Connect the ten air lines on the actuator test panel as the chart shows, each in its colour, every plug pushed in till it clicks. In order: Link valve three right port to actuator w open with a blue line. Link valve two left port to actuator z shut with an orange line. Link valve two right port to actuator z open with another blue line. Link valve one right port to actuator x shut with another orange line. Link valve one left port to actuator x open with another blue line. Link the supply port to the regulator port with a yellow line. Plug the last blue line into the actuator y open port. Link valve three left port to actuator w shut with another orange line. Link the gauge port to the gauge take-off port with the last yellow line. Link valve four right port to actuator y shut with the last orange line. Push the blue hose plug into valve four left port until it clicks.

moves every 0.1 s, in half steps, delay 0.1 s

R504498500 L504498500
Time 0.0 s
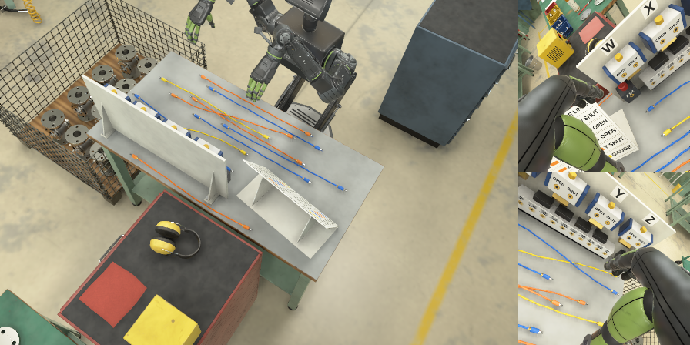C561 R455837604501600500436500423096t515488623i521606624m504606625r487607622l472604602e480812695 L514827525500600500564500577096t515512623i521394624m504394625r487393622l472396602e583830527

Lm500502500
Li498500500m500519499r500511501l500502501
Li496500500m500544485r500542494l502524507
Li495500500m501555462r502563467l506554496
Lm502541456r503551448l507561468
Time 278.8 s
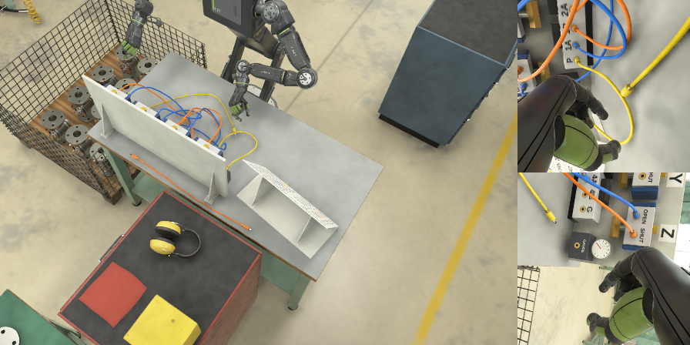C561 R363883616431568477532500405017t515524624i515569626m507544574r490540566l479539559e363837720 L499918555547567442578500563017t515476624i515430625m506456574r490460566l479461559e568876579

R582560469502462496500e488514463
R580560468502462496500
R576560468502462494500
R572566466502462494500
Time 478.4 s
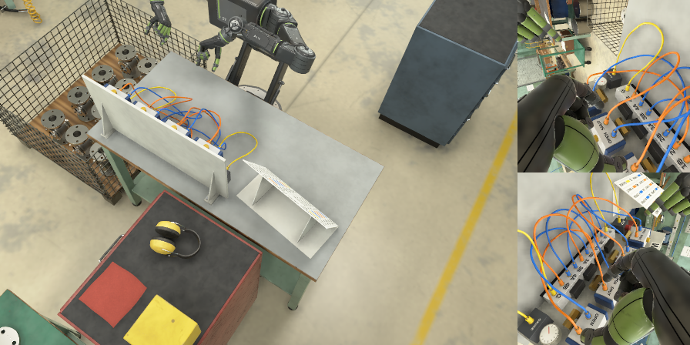C561 R400853613448565445582520446045t515505624i515587626m507544575r490540566l479539559e371830715 L458854573471566430582480447046t515495624i515412626m506456574r490460566l479461560e555822556

L506496506
hold
hold
hold
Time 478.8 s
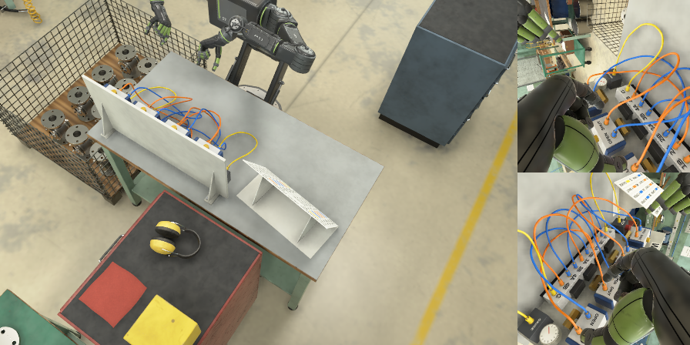C561 R400853613448565445582520446045t515505624i515587626m507544575r490540566l479539559e371830715 L459853574471566430582480447046t515495624i515412626m506456574r490460566l479461560e556821556

R507506490t500510500i500493500
R511520477500500498500t500513500i500490500 L502498502
R516538457498500498500t500512500i500491500
R517556439496500498500t500510500i500489500
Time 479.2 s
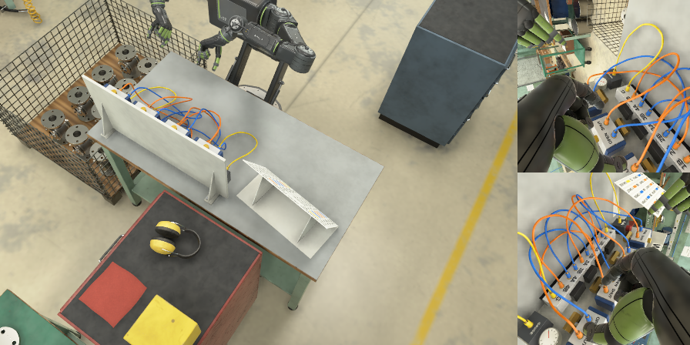C561 R401856609449566445582519446032t515515625i515580626m507544575r490540566l479539559e370829712 L459853574471566430582480447046t515495624i515412626m506456574r490460566l479461560e556821556

R514568429496500496500t500509500i500494500e486500431 L502498500
R506574426496498496500t500503500i500493500e490506427
R498574428496498496500t500503500i500495500
R492576429496500496500t500502499i500494499m500500499
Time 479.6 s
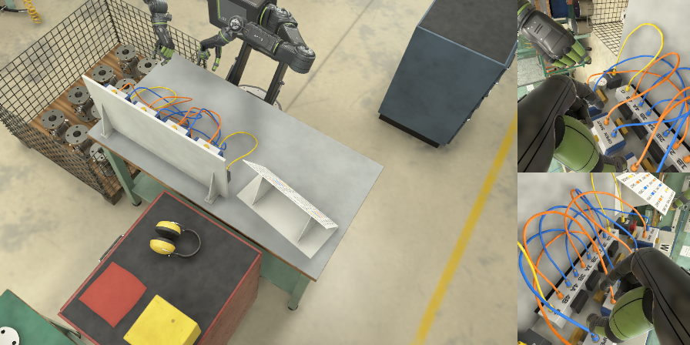C561 R403872593451567444583516446019t515523625i515571626m507544575r490540566l479539559e367829698 L459853574471566430582480447046t515495624i515412626m506456574r490460566l479461560e555821556

R486576431496500496500t501510498i501489497m500500497r500500498l500500498
R482578431496500498500t500501500i499500500m499500500r500499500l500500501
R476576431496500498500m500500501r500499500l500500501
R474574430496500496500i499505501r500500501
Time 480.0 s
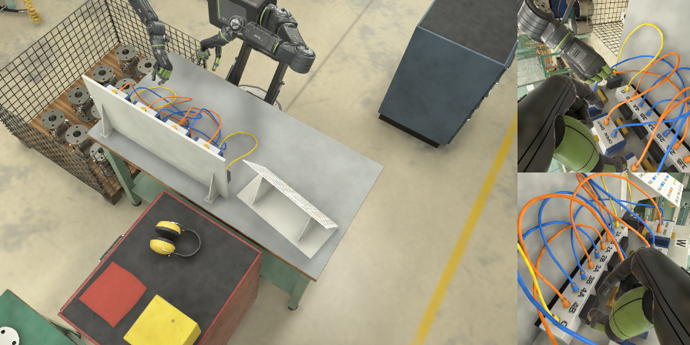C561 R400888578453567443583512446011t516528624i515565625m506544573r490540566l479539559e367836684 L459853574471566430582480447046t515495624i515412626m506456574r490460566l479461560e555821556

R474574428496498496500
R476572429496498498500
R482564429494500498500
R488554431
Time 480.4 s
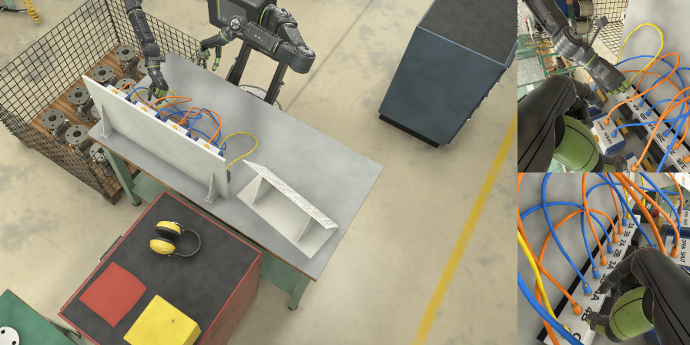C561 R395904562455567441584509446015t515525624i515568625m507544574r490540566l479539560e369845671 L459853574471566430582480447046t515495624i515412626m506456574r490460566l479461560e555821556

R498542438496500498500
R505528448
R510516461498500498500
R514508471
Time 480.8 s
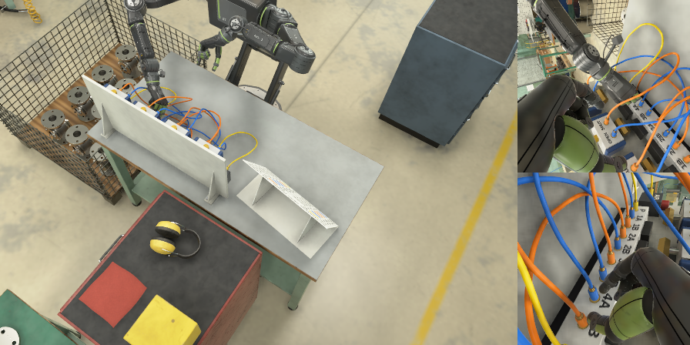C561 R395913549456567440584506446015t515525624i515568625m507544574r490540566l479539560e373850658 L459853574471566430582480447046t515495624i515412626m506456574r490460566l479461560e555821556

R511502481
R507498488498500500500
R504498496e505500490
Re502498494
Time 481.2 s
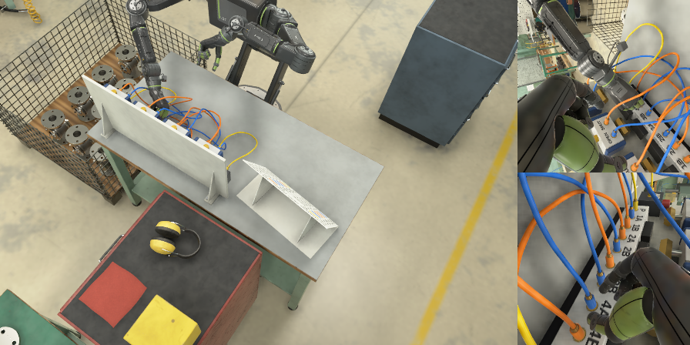C561 R397914545457567440584505446015t515525624i515568625m507544574r490540566l479539560e376851653 L459853574471566430582480447046t515495624i515412626m506456574r490460566l479461560e555821556

hold
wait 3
R500496502
R498496504
hold
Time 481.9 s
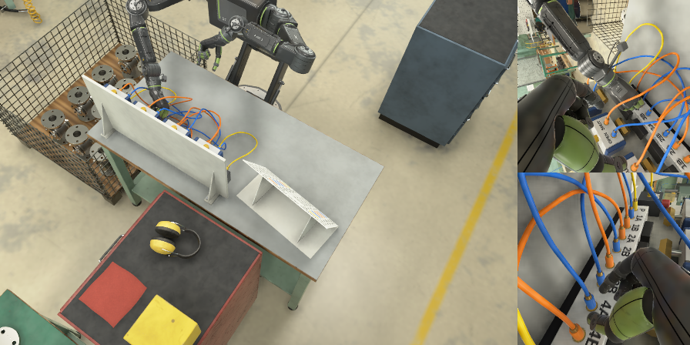C561 R397914545457567440584505446015t515525624i515568625m507544574r490540566l479539560e376851653 L459853574471566430582480447046t515495624i515412626m506456574r490460566l479461560e556821556

hold
hold
R502502496
R501506490502500502500
R501510484504500504500
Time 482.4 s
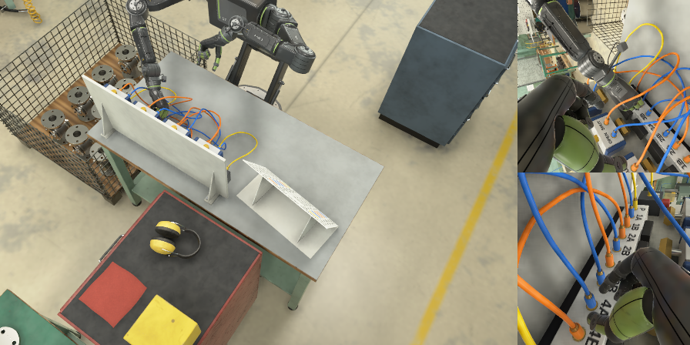C561 R397914545457567440584505446015t515525624i515568625m507544574r490540566l479539560e376851653 L459853574471566430582480447046t515495624i515412626m506456574r490460566l479461560e556821556

R501512480506500506500
R501514484
R499512490
R498512496
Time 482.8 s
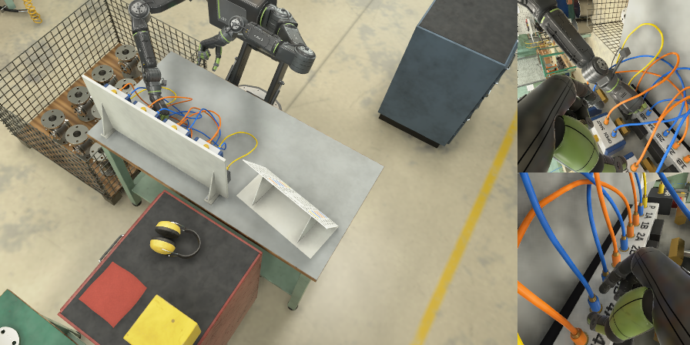C561 R397918541454567442583510446015t515525624i515568625m507544574r490540566l479539560e380850647 L459853574471566430582480447046t515495624i515412626m506456574r490460566l479461560e555821556

R498508498
R500504500
hold
hold
